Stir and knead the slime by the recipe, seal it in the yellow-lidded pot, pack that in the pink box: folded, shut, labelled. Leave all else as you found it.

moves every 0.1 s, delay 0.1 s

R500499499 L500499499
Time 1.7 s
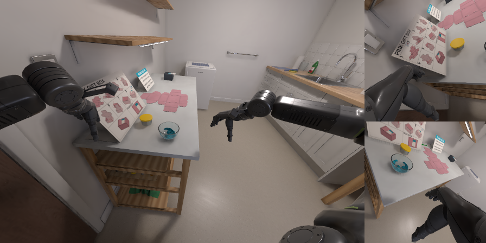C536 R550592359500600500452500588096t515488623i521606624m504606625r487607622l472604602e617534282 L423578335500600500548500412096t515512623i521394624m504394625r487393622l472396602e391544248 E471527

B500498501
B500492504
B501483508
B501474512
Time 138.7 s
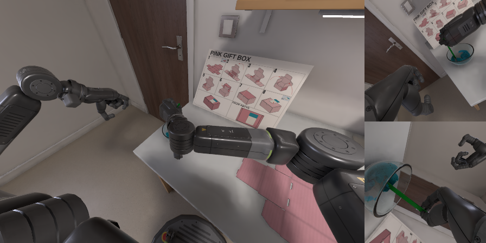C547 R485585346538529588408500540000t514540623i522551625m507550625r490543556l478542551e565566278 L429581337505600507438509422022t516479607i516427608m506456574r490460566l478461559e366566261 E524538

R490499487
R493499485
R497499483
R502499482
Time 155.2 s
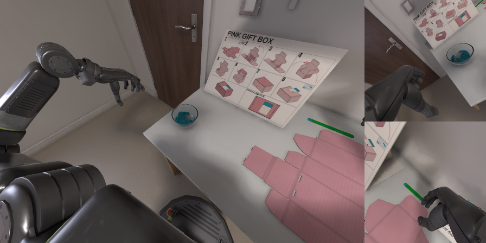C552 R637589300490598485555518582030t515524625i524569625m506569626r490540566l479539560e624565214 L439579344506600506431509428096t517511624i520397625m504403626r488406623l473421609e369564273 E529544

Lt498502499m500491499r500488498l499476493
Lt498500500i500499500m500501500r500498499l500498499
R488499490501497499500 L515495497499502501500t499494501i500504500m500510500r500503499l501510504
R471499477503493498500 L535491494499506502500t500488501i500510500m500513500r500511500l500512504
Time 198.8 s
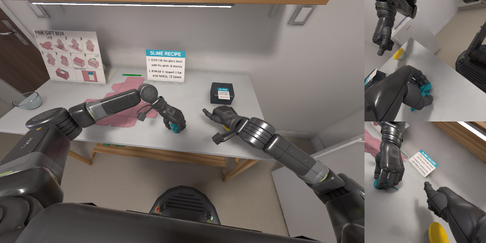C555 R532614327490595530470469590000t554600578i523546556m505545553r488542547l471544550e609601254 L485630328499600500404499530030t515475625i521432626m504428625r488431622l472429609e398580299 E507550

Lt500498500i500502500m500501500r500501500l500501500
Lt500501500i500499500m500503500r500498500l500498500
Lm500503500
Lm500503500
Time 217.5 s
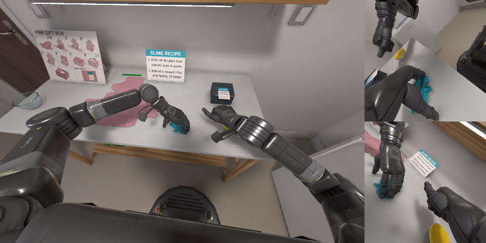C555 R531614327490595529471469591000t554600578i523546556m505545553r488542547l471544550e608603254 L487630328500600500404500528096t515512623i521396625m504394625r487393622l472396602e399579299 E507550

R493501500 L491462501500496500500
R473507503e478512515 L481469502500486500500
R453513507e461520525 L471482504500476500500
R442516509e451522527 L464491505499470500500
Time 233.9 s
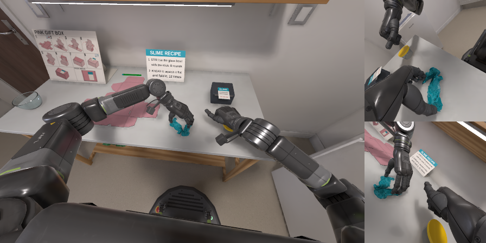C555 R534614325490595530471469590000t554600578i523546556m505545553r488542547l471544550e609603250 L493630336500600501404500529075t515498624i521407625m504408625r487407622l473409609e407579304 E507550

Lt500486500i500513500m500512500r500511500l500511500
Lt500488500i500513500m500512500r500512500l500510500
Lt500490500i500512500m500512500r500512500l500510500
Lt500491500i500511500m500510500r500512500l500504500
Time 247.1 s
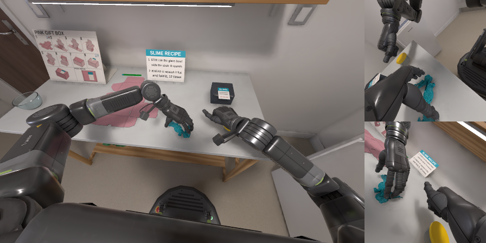C555 R530614325490595529470469590000t554600578i523546556m505545553r488542547l471544550e604607254 L489620326500600501403500526096t515512623i521394624m504392625r488393621l473398603e396574299 E507550

R443516509 L460489506500471500500
R441516509501501499500e448519524 L457492506500470500500
R443516509e450514520 L458493506500470500500
R444516509e450511517 L458493507500470500500
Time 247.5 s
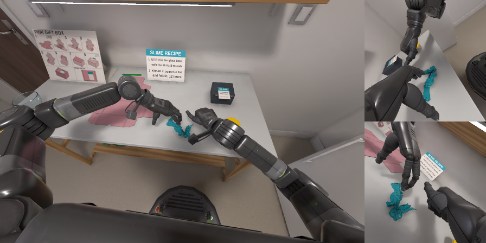C555 R508621329491595529470469590000t554600578i523546556m505545553r488542547l471544550e583615263 L473616328500600500401500485096t515512623i521394624m504393625r488393621l473398603e381569286 E507550

R448518508e453510512 L459493507500470500500
R452521508e457508508 L461493506500472500500
R469526505e474507499 L476495503500483500500
R487531502e491507491
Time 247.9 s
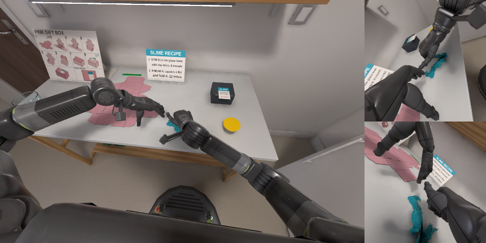C555 R487629333491595529470469590000t554600578i523546556m505545553r488542547l471544550e567619267 L456613331500600500415501447096t515512623i521394624m504393625r488393621l473398603e372564274 E507550

R499528500 L502499500500499501500
R502519500
R501514499
R500512499
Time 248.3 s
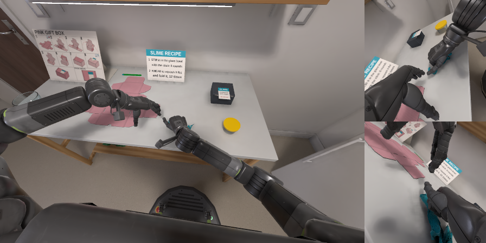C555 R485640334491595530470469590000t554600578i523546556m505545553r488542547l471544550e566621263 L456613332500600500416500445096t515512623i521394624m504393625r488393621l473398603e372564275 E507550

R501508499
L500500499
hold
R501502499
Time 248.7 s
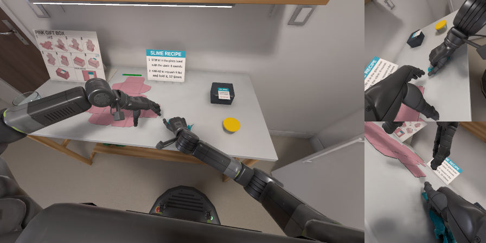C554 R485641334491595531470468590000t554600578i523546556m505544553r488542547l471544550e566621263 L456614332500600500416500445096t515512623i521394624m504393625r488393621l473398603e372564275 E507550

R502484499
R505464498e501492513
R517454496e511489513
R530460493e521490507
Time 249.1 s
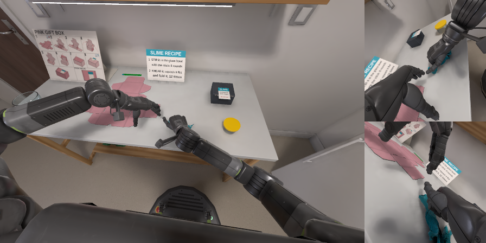C555 R486632333491595530470469590000t554600578i523546556m505545553r488542547l471544550e568619266 L456613331500600500416500445096t515512623i521394624m504393625r488393621l473398603e372564274 E507550

R541468491e531491500
R546472489e537491495
R549473489e540489492
R546475490e537487491
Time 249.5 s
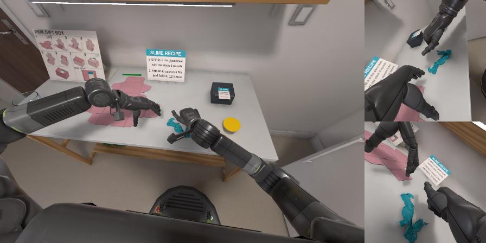C555 R503619330491595530470469590000t554600578i523546556m505545553r488542547l471544550e583615265 L456613332500600500416500445096t515512623i521394624m504393625r488393621l473398603e372564275 E507550

R530484493e524491494
Re509496498
hold
R500499500
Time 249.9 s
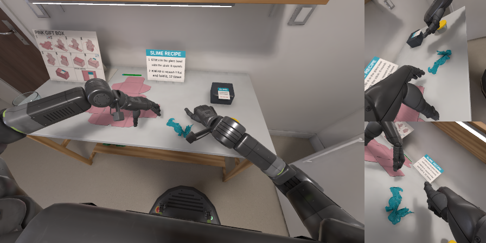C555 R513614328491595530470469590000t554600578i523546556m505545553r488542547l471544550e589613263 L455614332500600500416500445096t515512623i521394624m504393625r488393621l473398603e371564275 E507550

R504499499 L504499499500502500500
R519499498 L520501497500513500500
R536500496 L538503494500526500500
R546500496 L548504492500533500500
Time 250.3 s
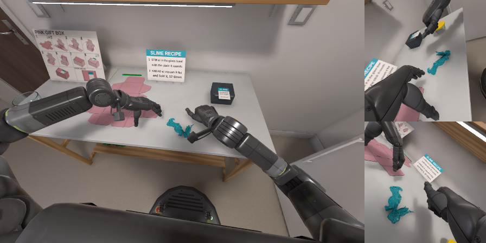C555 R518614327491595530470469590000t554600578i523546556m505545553r488542547l471544550e596611259 L461614331500600500410500456096t515512623i521394624m504393625r488393621l473398603e376566281 E507550

R543500496499500501500 L548503492500533500500
R526499497 L547504492500533500500
R509498499 L545505492500532500500e541510535
L539509493500528500500e538509529
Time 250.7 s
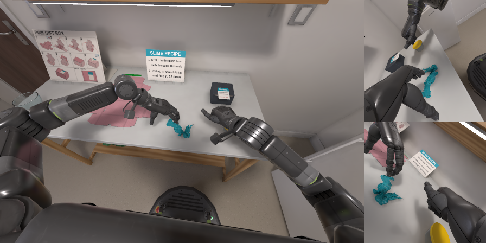C555 R531614326490595529471469591000t554600578i523546556m505545553r488542547l471544550e605607252 L480616328500600500400500503096t515512623i521394624m504393625r488393621l473398603e391572296 E507550

R500499500 L530514494500522500500
L517524496500513500500
L507527498
L500519498
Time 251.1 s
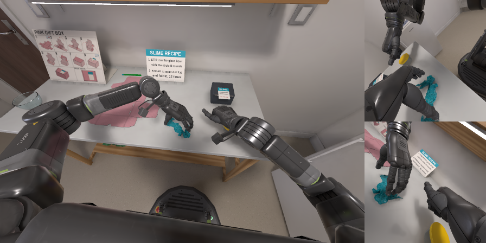C555 R531614326490595529471470591000t554600578i523546556m505545553r488542547l471544550e605607252 L491624326499600500404500529096t515512623i521394624m504393625r488393621l473398603e400577301 E507550

L500507499
L500500500
hold
R500499499 L500499499t500493501i500503501m500504500r500504500l499503502
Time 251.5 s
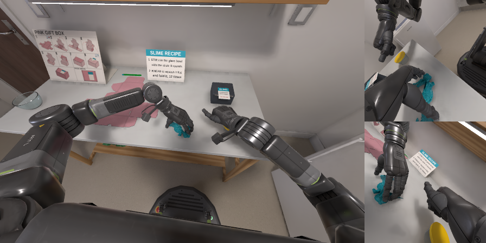C555 R531614326490595529471470591000t554600578i523546556m505545553r488542547l471544550e605607252 L491628326500600500404500529096t515512623i521394624m504393625r488393621l473398603e401578301 E507550

L499503498t500488501i500508501m500509500r500509500l500507504
L499507498500500499500t499485501i500512501m500513500r500513500l500510505
L499506498t499487500i500513500m500513500r500513500l500510504
L499502499t500488500i500511500m500513500r500513500l500510503
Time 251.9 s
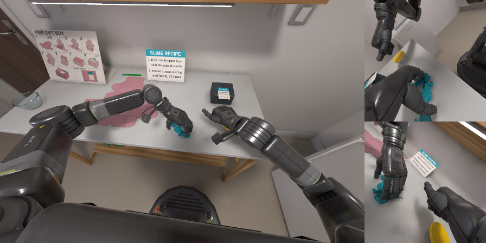C555 R531614326490595529471470591000t554600578i523546556m505545553r488542547l471544550e605607252 L491630326501600500404501529076t515497624i521406625m504406625r488406621l473408608e400579300 E507550

Lt500488500i500512500m500512500r500513500l500511501
Lt500487500i500512500m500512500r500513500l500509500
Lt500488500i500512500m500512500r500512500
Lt500490500i500512500m500512500r500512500l499507499
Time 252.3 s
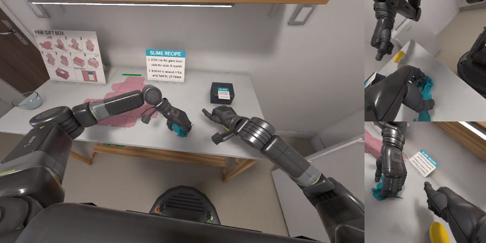C555 R531614326490595529471470591000t554600578i523546556m505545553r488542547l471544550e605607252 L491630326501600500404501529047t515482624i521420625m504420625r488422621l473421610e400579300 E507550

Lt500492500i500511500m500512500r500506500l499508499
Lt500496499i500503500m500501500r500504500l500504500
Lt500501500i500502500m500501500
Lt500500499i500502500m500501500r499504500l500503500
Lt501490498i500508499m500505499r499506500l500506500
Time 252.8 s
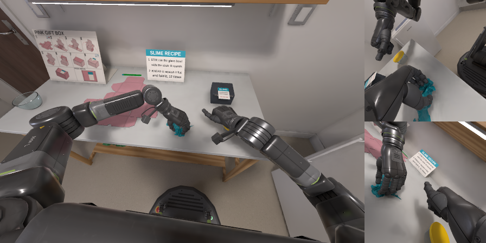C555 R531614326490595529471470591000t554600578i523546556m505545553r488542547l471544550e605607252 L491630326501600500404501529034t515476624i521428626m504427625r488429621l473427610e400579300 E507550

Lt500499500i500502500m500502500r500501500l500501500
Lt500499500i500502499m500501500r500502500l500502500
Lt500493499i500505499m500503500r500503500l500503500
Lt501490498i500507499
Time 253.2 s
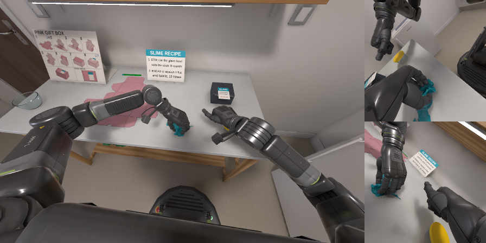C555 R531614326490595529471470591000t554600578i523546556m505545553r488542547l471544550e605607252 L491630326501600500404501529027t515473624i521432625m504430625r487432621l473430609e400579300 E507550

Lt501490498r500503500l500503500
Lt500496499i500504499m500503499r500503500l500503500
Lt500500501i500502500m500502500r500504500l500503500
Lt500503501i500501500l500503500
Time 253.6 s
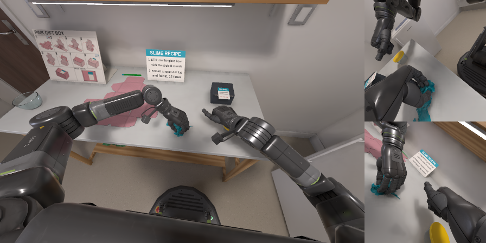C555 R531614326490595529471470591000t554600578i523546556m505545553r488542547l471544550e605607252 L491630326501600500404501529013t516464622i521438624m504434624r487437621l473435609e400579300 E507550

Lt500504501
Lm500501500r500502500l500502500
hold
Lt499502501i500500501
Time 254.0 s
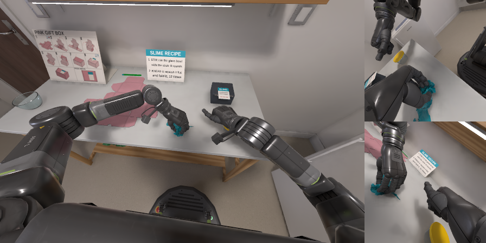C555 R531614326490595529471470591000t554600578i523546556m505545553r488542547l471544550e605607252 L491630326501600500404501529018t515469624i521438625m504435625r487440622l473438609e400579300 E507550

Li500499501m500500501
Lt499511503i500489503m500490502r500489503l498491501
Lt500529502i500471502m500476503r500475504l497473500
Lt500539499i500463499m500462500r500460501l499466496
Lt501532497i500468497m500467498r501470499l501473494
Lt500519497i500475494m500473496r501481498l502486495
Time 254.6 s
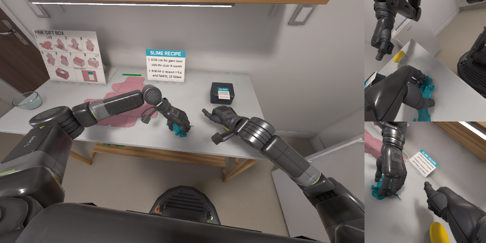C555 R531614326490595529471470591000t554600578i523546556m505545553r488542547l471544550e605607252 L490630326501600500404501529079t515500626i521407627m504406628r487410625l470409608e400579300 E507550

Li500489497m500488497r500489497l502492496
Li500498499m500498499l501495497
L500496499i500503501m500504501l500496498
L497479500
